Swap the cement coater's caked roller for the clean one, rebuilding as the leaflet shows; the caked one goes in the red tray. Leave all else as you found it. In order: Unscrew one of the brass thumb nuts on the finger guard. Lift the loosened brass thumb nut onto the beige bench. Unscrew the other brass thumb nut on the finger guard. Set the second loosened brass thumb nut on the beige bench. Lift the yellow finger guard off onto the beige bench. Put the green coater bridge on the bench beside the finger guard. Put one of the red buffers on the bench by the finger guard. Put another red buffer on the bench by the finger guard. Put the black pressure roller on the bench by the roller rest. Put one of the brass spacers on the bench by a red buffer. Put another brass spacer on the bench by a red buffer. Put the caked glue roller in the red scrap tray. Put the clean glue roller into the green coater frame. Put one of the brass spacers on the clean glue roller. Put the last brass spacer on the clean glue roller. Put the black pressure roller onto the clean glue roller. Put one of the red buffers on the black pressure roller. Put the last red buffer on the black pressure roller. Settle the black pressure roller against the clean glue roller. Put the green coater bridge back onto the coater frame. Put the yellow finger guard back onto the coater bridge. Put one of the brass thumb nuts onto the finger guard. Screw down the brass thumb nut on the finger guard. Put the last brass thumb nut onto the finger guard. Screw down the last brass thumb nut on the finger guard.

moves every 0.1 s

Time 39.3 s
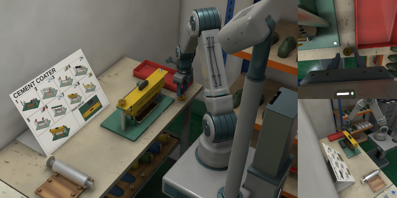C538 R537783630500600501556500583046e546660573

R500452500
R499448499
R494449494500505500500
R487455488500511500500
R477462479500519499500
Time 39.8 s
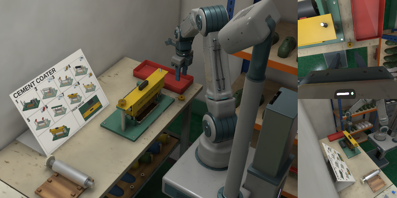C538 R533758627499600501565499576046e549650556

R470468472499526499500
R464475467499530500500
R462482466500532500500
R461487465500533500500
R461489465499533500500
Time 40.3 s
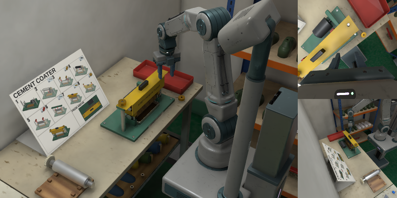C538 R513747610500600501595499530046e547645541

R462491465499533500500
R462493466500533500500
R461494465500533501500
R461494464500533501500
R461493465499533501500
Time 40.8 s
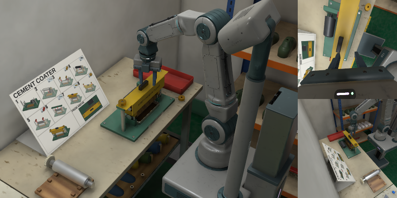C538 R492743592500600501596500471046e546644534

R461493466499533500500
R462493466500533500500
R463494466500532500500
R467495470500528501500
R473499476500523501500
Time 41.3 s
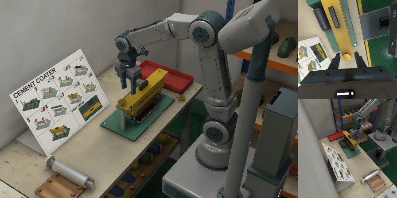C538 R473740575500600501566500425046e541645531

R481503483500517501500
R488506489499511500500
R495505495
R498503499500501500500
R500500500
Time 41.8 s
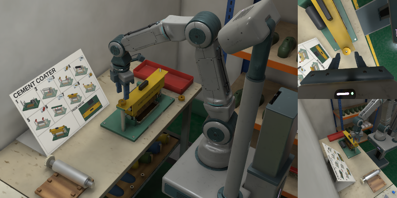C538 R468742571500600500555500417046e537645531

hold
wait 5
R500501500
hold
hold
hold
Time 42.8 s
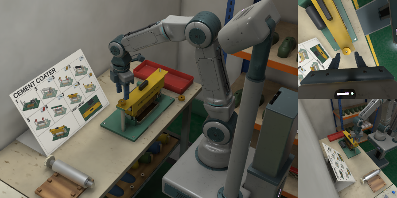C538 R468742571500600500556500417046e537645531

R499508501
R497516501
R497522501
R499522501
R500518500
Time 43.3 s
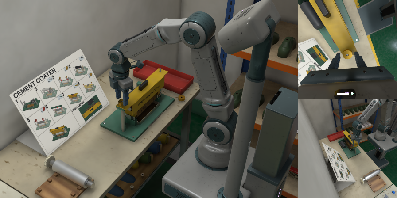C538 R467751572500600500556500417046e533647533

R500513500
R500507500
hold
hold
R500499500500501500479
hold
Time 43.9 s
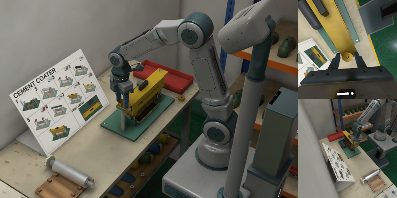C538 R467754572500600500555500417033e532647534

R500500500
hold
hold
R500500500500500500493
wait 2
R500500500500476500500
R500500500500451500500
R500500500500440500500
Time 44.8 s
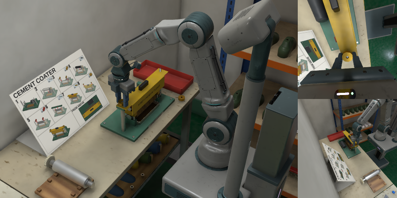C538 R467754572500600500579500439031e532647535

R500500500500440500500
R500500500500440500500
R500500500500440500500
R500500500500441500500
R500500500500441500500
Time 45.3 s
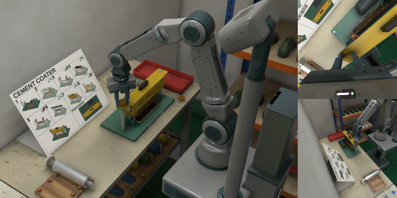C538 R467754572500600501591500542031e534648537

R500500500500440500500
R500500500500440500500
R500500500500440500500
R500499500500440500500
R501499500500440500500e505501510
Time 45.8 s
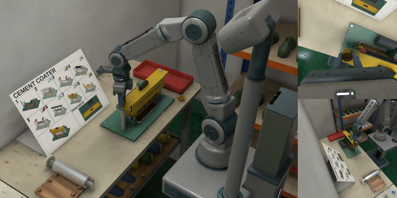C538 R467754572500600500505500600031e535648540

R501499500500440500500
R501499500500440500500
R500499500500440500500
R500499501500441500500
R500499501500441500500
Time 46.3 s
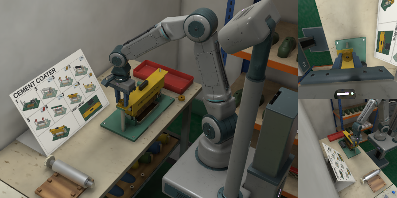C538 R467754572500600500414500550031e538648545

R500499501501440500500
R500499501501440500500
R500499501501440500500
R500499501501444500500
R500499501501464500500
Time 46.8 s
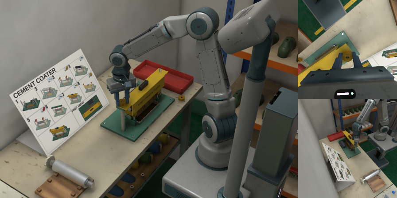C538 R467754571500600500414500448031e540649550

hold
hold
hold
R500499501501506500510
R500499501501515500500
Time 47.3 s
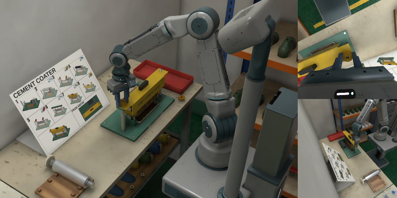C538 R467754571500600500421500439031e540649551

R500499501501534500500
R500500500500552500500
R500500499500561500500
R500500499500562500500
R500500500500561500500
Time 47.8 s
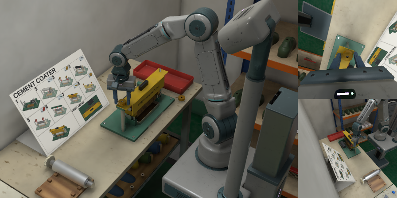C538 R467754572500600500403500524041e538648546

R500500500500561500500
R500500500500562500500
R500500500500562500500
R500500500500561500500
R500500500500561500500
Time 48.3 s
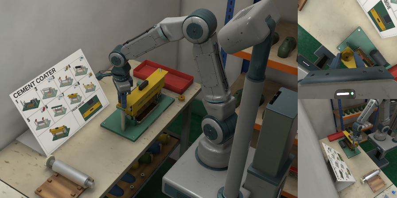C538 R467754572500600500469500595041e536648541

R500500500500562500500
R500500500500562500500
R500500500500562500500
R500500500500561500500
R501500500500561500500
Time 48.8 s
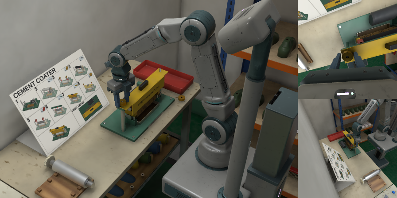C538 R467754572500600500572500569041e534647538

R500500500500562500500
R500500500500562500500
R500500500500561500500
R500500500500561500500
R500500500500562500500
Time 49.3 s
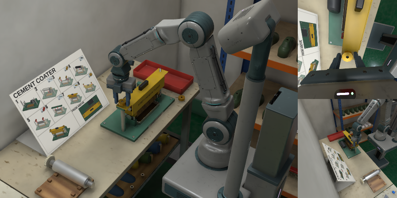C538 R467754572500600500589500455041e532647535

R500500500500562500500
R501500500500562500500e500500497
R501500500500561500500
R500500501500557500500
R499500500500537500500
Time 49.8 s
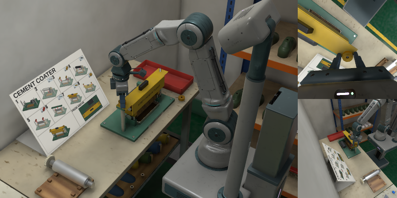C538 R467754572500600500500500400041e531648533

R500500500501513500484
R501500500501496500500
R500499500500485500500
R500499500500466500500
R500499500500448500500
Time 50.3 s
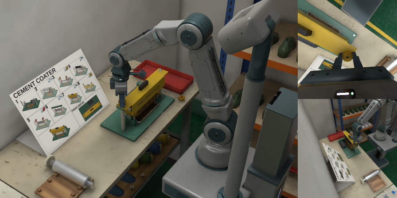C538 R467754572500600500503500400031e531648533

R500499500500440500492
R500499500500439500500
R500499500500438500500
R500499500500438500500
R500499500500438500500
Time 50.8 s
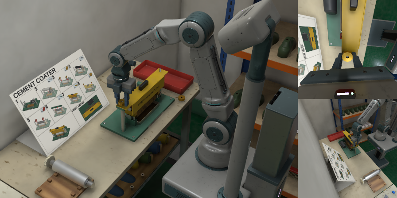C538 R467754572500600500590500457031e533648535

R500499500500439500500
R500499500500439500500
R500499500500438500500
R500499500500438500500
R500499500500438500500
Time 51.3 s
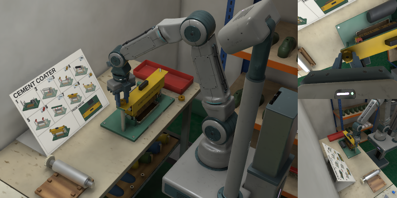C538 R467754572500600500571500571031e534648538

R500499500500438500500
R500499500500439500500e505501510
R500499500500439500500
R500499500500438500500
R500499500500438500500
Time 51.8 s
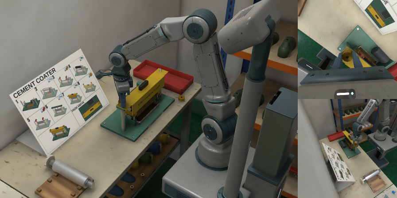C538 R467754572500600500467500594031e536648542

R500499500500438500500
R500499500500439500500
R500499500500439500500
R500499500500438500500
R500499500500438500500
